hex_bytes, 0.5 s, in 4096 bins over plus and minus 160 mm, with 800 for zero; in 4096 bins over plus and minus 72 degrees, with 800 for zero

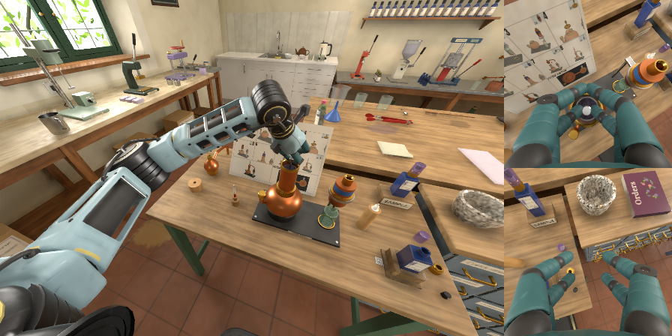R 625 359 149, 33 82 46, 81 0 -58, 39, tips 19 -28 131, 19 28 131, -19 28 131, -19 -28 131. L 131 303 409, 43 82 37, 64 1 -77, 0, tips 19 4 130, 19 -7 131, -19 -14 131, -19 10 131. Base. Head 16 41. Camera 587, 0 66 75, 100 0 0

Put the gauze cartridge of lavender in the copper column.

800800800800800800A578008008008008008008008008008008008007D97FB835800800800FFF8008428158007BA8228007C5814800849816800800800800800
